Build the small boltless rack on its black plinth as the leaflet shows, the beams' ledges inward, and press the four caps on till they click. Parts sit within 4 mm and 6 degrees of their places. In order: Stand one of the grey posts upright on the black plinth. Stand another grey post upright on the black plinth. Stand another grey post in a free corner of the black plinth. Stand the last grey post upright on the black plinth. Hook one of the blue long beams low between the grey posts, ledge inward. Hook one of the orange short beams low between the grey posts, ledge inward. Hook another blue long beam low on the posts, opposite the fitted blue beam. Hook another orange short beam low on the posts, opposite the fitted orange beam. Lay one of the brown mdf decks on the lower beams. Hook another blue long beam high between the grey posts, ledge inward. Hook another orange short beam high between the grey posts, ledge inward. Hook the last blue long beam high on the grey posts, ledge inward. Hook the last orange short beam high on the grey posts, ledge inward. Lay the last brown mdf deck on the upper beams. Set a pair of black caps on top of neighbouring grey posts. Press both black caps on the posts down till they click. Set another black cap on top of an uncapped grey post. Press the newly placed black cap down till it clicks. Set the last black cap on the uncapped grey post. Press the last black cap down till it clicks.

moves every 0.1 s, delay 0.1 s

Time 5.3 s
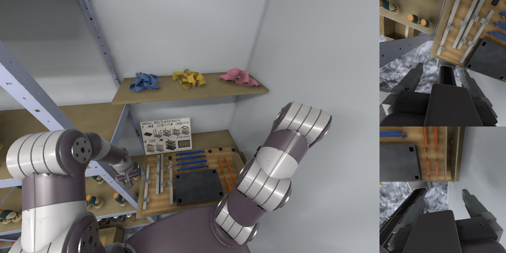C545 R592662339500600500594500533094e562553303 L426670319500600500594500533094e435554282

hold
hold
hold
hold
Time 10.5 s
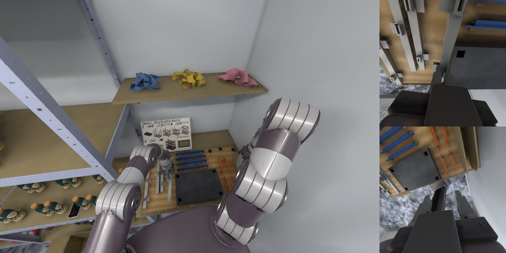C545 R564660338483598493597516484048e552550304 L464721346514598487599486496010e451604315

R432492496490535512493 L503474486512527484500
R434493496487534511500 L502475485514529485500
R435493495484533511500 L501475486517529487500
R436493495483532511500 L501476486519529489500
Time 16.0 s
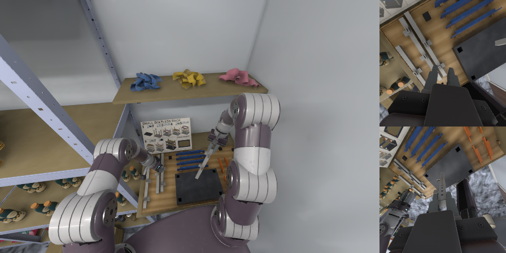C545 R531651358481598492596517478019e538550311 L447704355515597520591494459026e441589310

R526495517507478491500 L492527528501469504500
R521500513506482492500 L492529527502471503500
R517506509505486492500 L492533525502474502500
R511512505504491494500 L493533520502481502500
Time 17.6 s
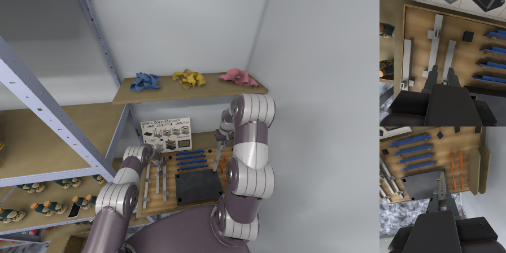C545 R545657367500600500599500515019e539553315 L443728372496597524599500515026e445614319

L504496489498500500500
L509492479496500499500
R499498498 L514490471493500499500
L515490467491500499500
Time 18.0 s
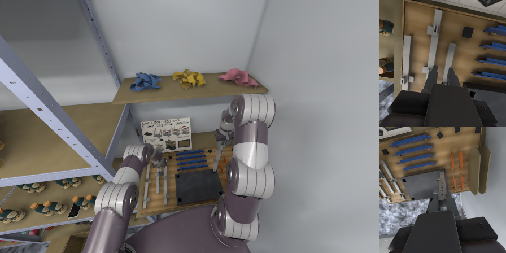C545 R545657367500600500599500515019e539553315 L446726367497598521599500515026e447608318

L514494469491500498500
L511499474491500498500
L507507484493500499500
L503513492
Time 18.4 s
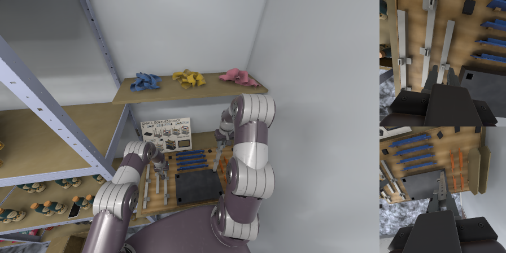C545 R544657367500600500599500515019e539553315 L451724357499600510599500515026e449605318

L500510497
hold
hold
L500499498
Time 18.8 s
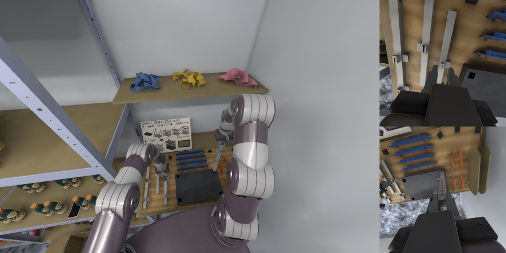C545 R544657367500600500599500515019e539553315 L452728355499600507599500515026e450609318

hold
hold
hold
hold
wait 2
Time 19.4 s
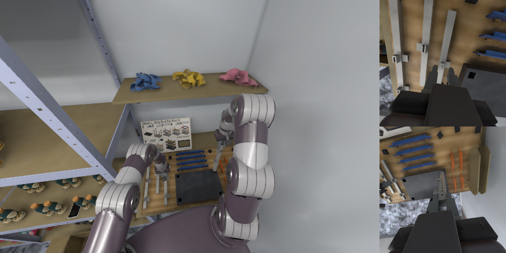C545 R544657367500600500599500515019e539553315 L452728355499600507599500515026e450609318

hold
R500501497 L498506497499500500497
R500504497 L498514495
R500504497 L499518496
R499503498 L500517498
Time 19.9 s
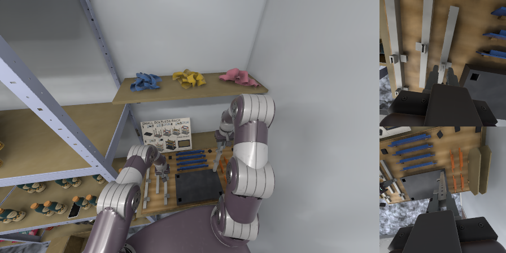C545 R545658366500600500599500515019e539554316 L451733354499600505599500515023e450613318

R499505498 L499515499
R499506498 L499513499
R500504498 L499508499
hold
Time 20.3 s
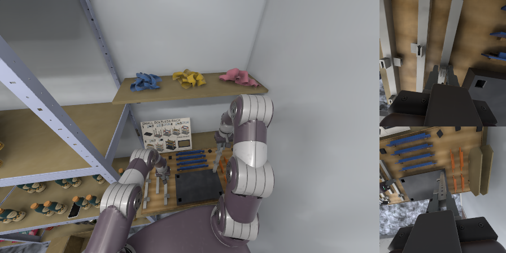C545 R545661366500600500599500515019e539555317 L451739354499600505599500515023e450618319

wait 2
L500499498
L500499498500499499477
hold
L499499499500500500500
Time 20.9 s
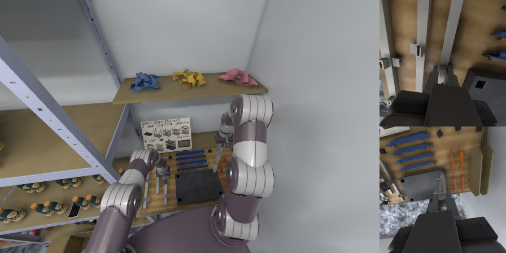C545 R545661366500600500599500515019e539555317 L452739354500600506599499516010e450619319

hold
hold
hold
R499506499
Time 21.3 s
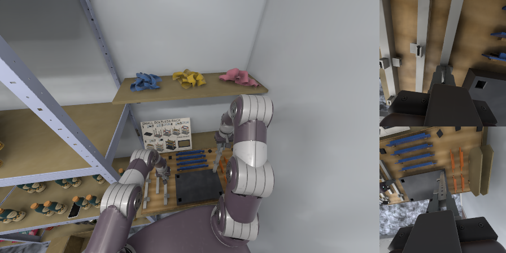C545 R545661366500600500599500515019e539555317 L451739354499600506599500516010e450619319

R499513499
R499514498
R499511498 L499497499
R499506498 L499485499
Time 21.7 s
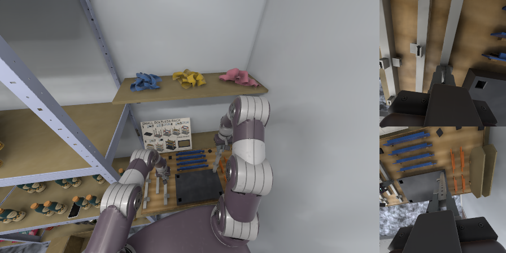C545 R545666366500600500599500515019e540557319 L451739354499600506599500516010e450619318

R499502498500500500519 L500472498500499499500
L502464494499495495500
R499497497 L505463489497491489500
R499486498 L507466484495484485500
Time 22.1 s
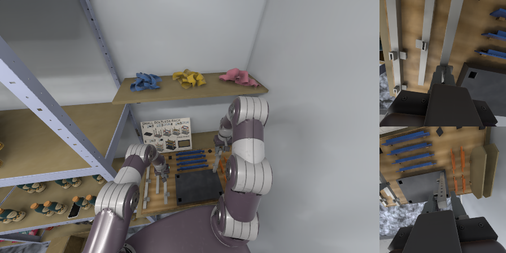C545 R545668366500600500599500515038e540558320 L452726352506600504597493523010e448606318

R498475498 L509470479494478483500
R494469494498504503500e498494492 L511473475493474482500e482475495
R489471488496509506500e500487487 L512475473493472481500
R483479481495516509500 L512476472490471482500
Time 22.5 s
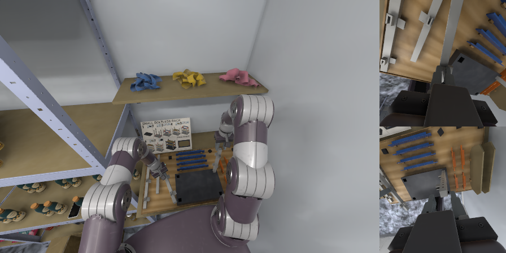C545 R542657364495600497599505509038e539553314 L457715343530595502578474557010e441595315

R477488476493522510500 L512476473487470483500
R472495472492527511500 L512477472485471483500
R468497469491530511500 L511477473484472483500
R467499466490532511500 L511478473483472482500
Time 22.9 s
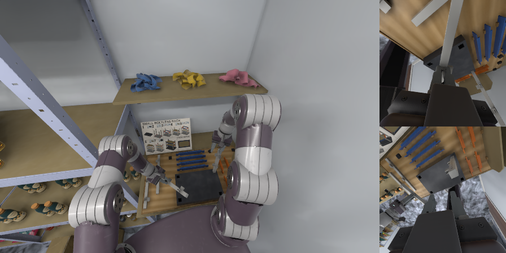C545 R531655353478597492594519471038e539550309 L462706332551586502540475588010e435589311

R466500466488532511500 L511478474483472482500
R467500466486532510500 L511478475484473483500
R468500467484531509500 L509479478485475484500
R468500468483531509500 L507483482489481487500
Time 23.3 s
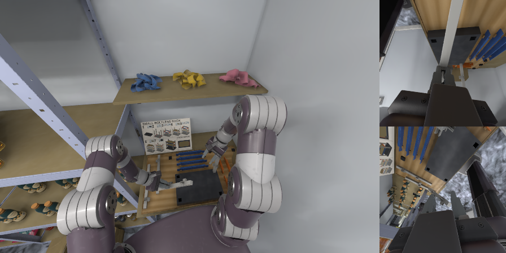C545 R520655341462592488571521433038e538548305 L467698323568573507501490599010e430587309

R468500469484531509500 L505488488493487491500
R470500470484529509500 L503494493496493495500
R473500472486527508500
R479500478489521507500
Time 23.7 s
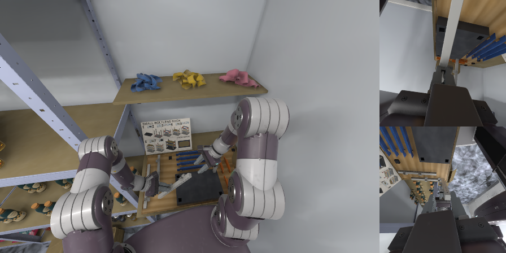C544 R506655328445582489529506405038e536547301 L468694319574566512484500599010e426587308

R486500485492515505500
R493500492
R497500496499502501500
hold
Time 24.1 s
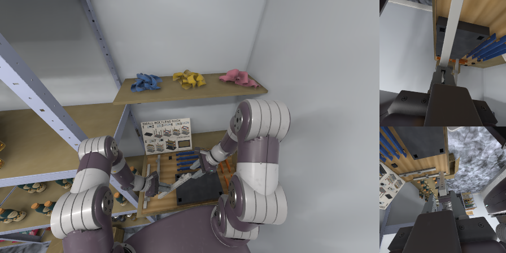C544 R502655324440579491516500401038e536547300 L468694319574566512484500599010e426587308

hold
hold
hold
hold
hold
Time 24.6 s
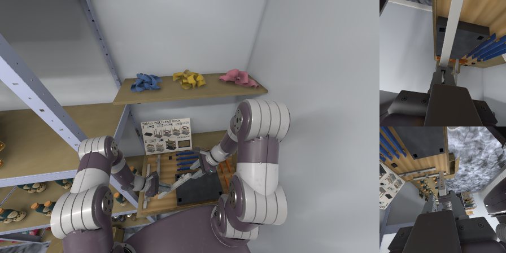C544 R502655324440579491516501401038e536547300 L468694319574566512484500599010e426587308

R501499499
L501499499
hold
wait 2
R495507498
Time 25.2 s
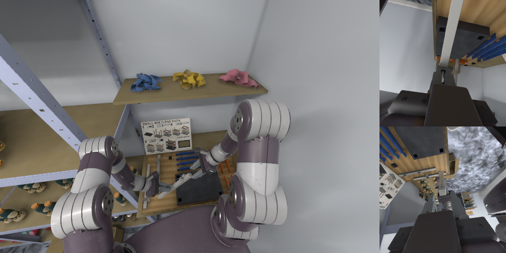C545 R502655324440579491516500401038e536547300 L469694319574566512484500599010e426587308

R490515498500500501500
R488517498
R489515498
R490512497
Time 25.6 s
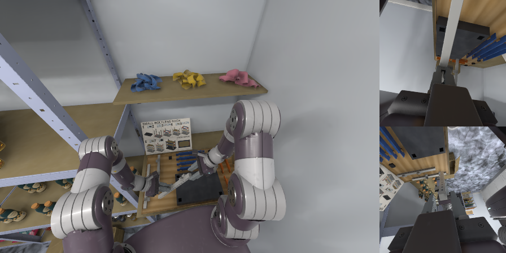C545 R498661323439579490516500401038e534552306 L469694319574566512484500599010e427587308

R491511496
R495506497
R499501499501500500462
R500499499
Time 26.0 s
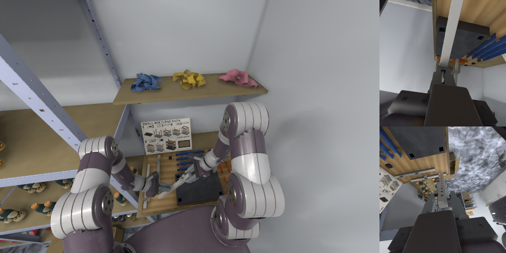C545 R495665323439579490516500401036e532554308 L469694319574566512484500599010e427587308

hold
hold
L501499499500500500516
hold
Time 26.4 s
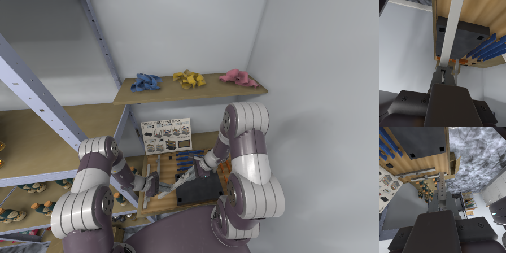C545 R495665323439579491516501401019e532554308 L469695319574566512484500599012e427587308

hold
hold
L498498498
L490491497
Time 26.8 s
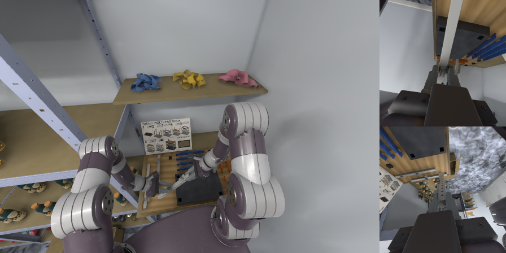C545 R495665323439579491516501401019e532554308 L469694319574566512484500599026e426587307

R500499499500499500500 L482484497
R498498501503493500500 L480484499503503504500
R496496503507486500500 L483488502506506507500
R495494507512477499500 L488495507507510509500
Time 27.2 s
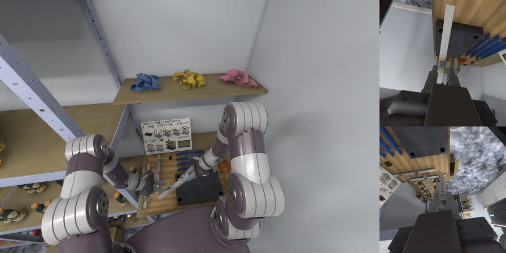C544 R494665324441580488526505404019e531554308 L461688319571569512488495599026e423579303

R494492510515470498500 L491502511508513511500
R493492511516467499500 L490509518510518513500
R492491512517466500500 L488514523511523515500
R492491513518465500500 L486519528512526516500
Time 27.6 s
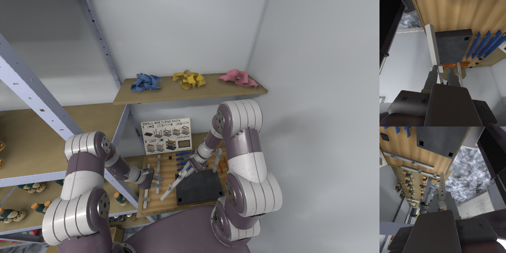C545 R491662329451585481568523430019e527552307 L456692327559580505516482597026e427579305

R492491513518465499500 L484522531513528516500
R492491513518465500500 L483524532513529515500
R492491513518465500500 L482525532513530515500
R492491513518465500500 L482526533511530515500
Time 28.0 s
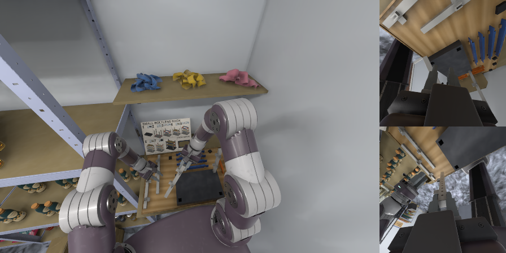C545 R488659334463591482592534482019e523551305 L449702340541591499560474576026e431587311

R491491513518465500500 L482527534508530515500
R491491514517464501500 L481529534506531515500
R491491514516464501500 L481530533505530515500
R491491513513463499500 L483532530504527516500
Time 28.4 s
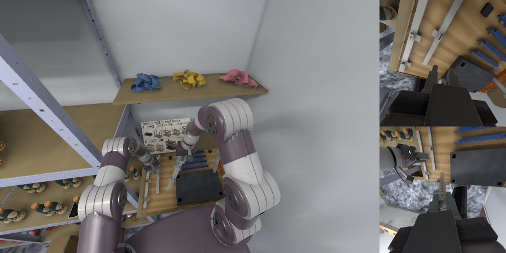C545 R484655341471595488586531540019e520551304 L441714355519598494591485539026e435602317

R491491513511462497500 L485532525504523515500
R491491513509462497500 L490530515503515511500
R491491513508462497500 L495526506502507507500
R491491513508462496500 L498516500
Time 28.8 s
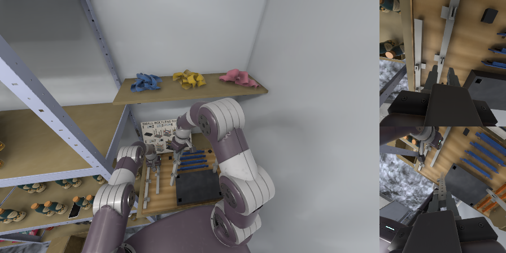C545 R480652346482598489557520580019e517552305 L437726363503600494599498516026e439615319

R491493513508462496500 L499506498501501501500
R491495513508465496500
R492499512508469496500
R494505509507475496500
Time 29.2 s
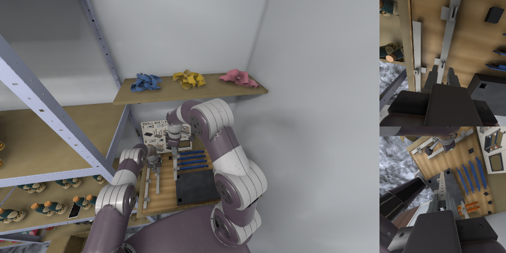C545 R476650353495600495502505600019e510554308 L436729363501600495599500515026e440619319

R496512506506482497500
R499517503504490498500
R501517500
R501510498
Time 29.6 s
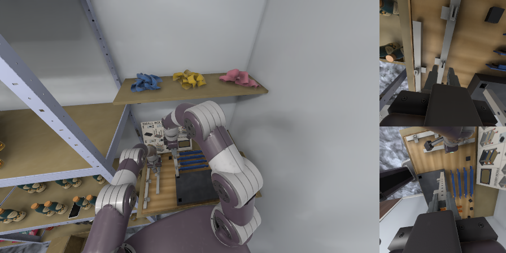C545 R475657355499600501484499599019e507557310 L436729363501600495599500515026e440619319

hold
R500499498
R500499498500500500500
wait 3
R501500499 L501507498500500500497
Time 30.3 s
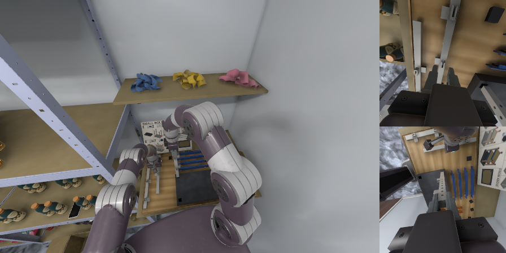C545 R475658355499600500485500599019e507558310 L436729363501600495599500515026e440619319

R502501498500500499500 L501514497
R502502498 L500517497
R501503498 L500516498501499500500
R500505499 L500516498
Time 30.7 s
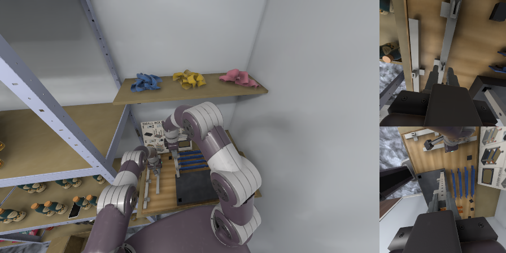C545 R476659355500600500485500599019e507558311 L436735362501600495599500515023e440626319

R500507499 L500513498
R500505498 L500507498
L500502499
hold
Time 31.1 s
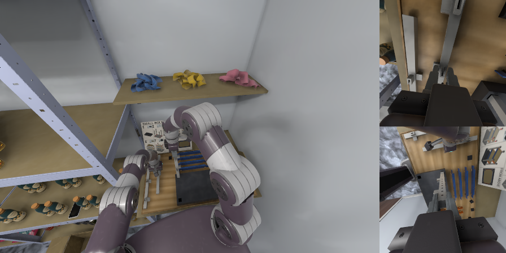C544 R475661355500600501485499599019e506559312 L437740362501600496599500516023e440630319

hold
L501499500500500500477
hold
L500499499
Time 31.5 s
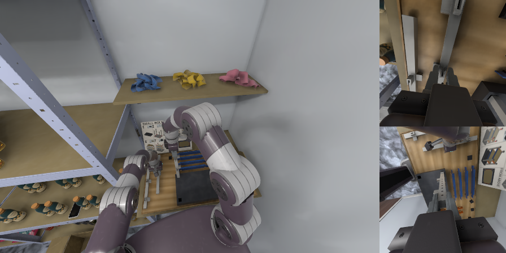C544 R475661355500600500485500599019e506559312 L437740362501600496599500516010e440630319

hold
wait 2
R501497499
R501492499
R501491499
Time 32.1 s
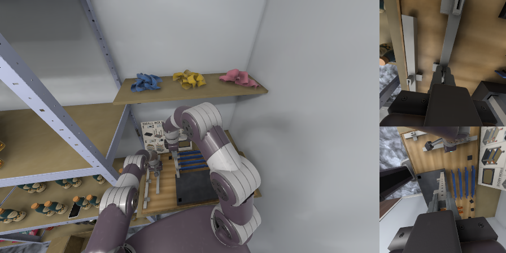C545 R476659355500600500485500599019e507558311 L437740362501600496599500516010e440630319

hold
hold
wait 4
R498500499
R497501499
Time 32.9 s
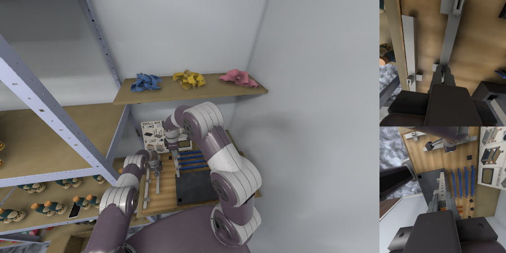C545 R476659355500600500485500599019e507558311 L436740362501600496599500516010e440630318

R498502499
R500502499
R500505499
R500507499
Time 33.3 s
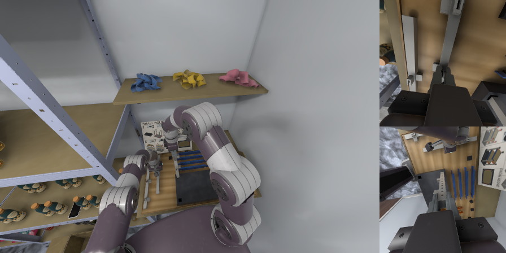C545 R475660355500600500485500599019e506559311 L437740362501600496599500516010e440630318

hold
R500501498
hold
hold
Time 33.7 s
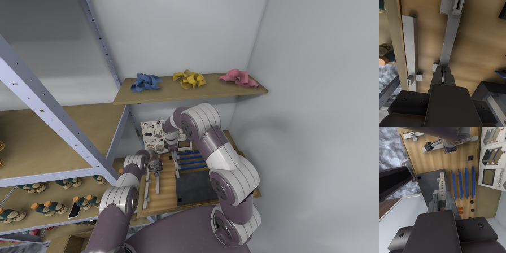C545 R475662355500600500485500599019e505560312 L437740362501600496599500516010e440630318

R501505499
R501513499
R500515499
R500511499
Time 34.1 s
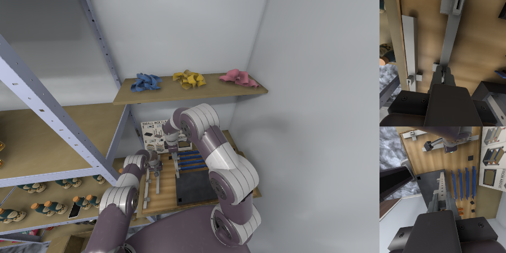C545 R475666355500600500485500599019e504562314 L436740362501600496599500516010e440630319

R500506499
R500503498500500500519
R500501498
hold
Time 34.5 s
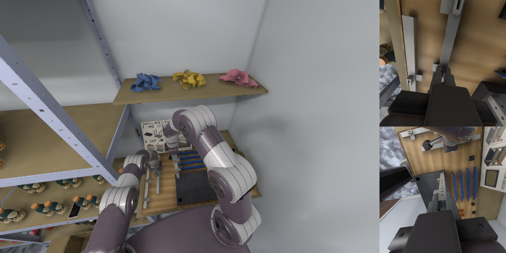C545 R475669355500600500485500599034e504563314 L437740362501600496599500516010e440630318

hold
R501497499 L501497499
R501486499 L501486499
R501474498500500501500 L501472498500501499500
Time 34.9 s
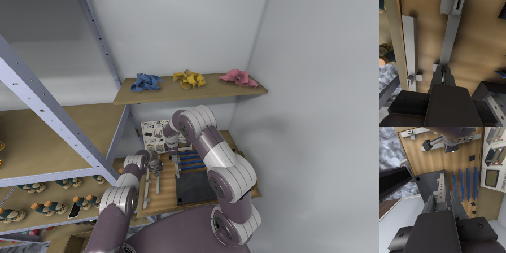C545 R475668355500600500485500599038e504562313 L437739362501600495599500516010e440627319

R502469496498504503500 L502461491503504495500
R505472493496509506500 L505457481505507491500
R509480490495514508500 L507457467507512487500
R511488488493520509500 L508459457509516485500
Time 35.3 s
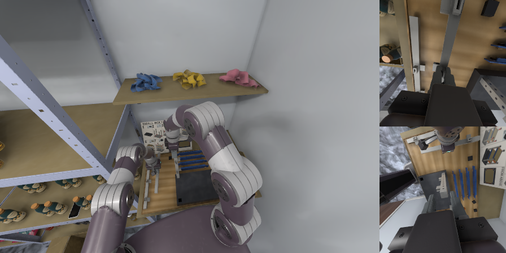C545 R476658354495600498491502600038e509557310 L438726359507600500599493510010e438611318

R514494485492525510500 L508462451510518486500
R517497484492529511500 L508464450512520487500
R519499483491531511500 L507466450515522489500
R520499482489532510500 L507466451519523490500
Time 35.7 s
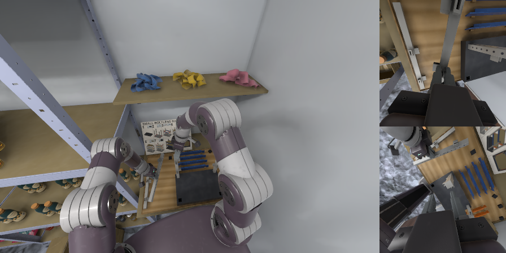C545 R483655348476597491530516594038e520552306 L441708337530595512594473477010e429586303

R520500482487531509500 L507469456520524491500
R519500483484531508500 L508473464519525492500
R519501484483531508500 L512480476517525492500
R518501485483530508500 L518486488515524493500
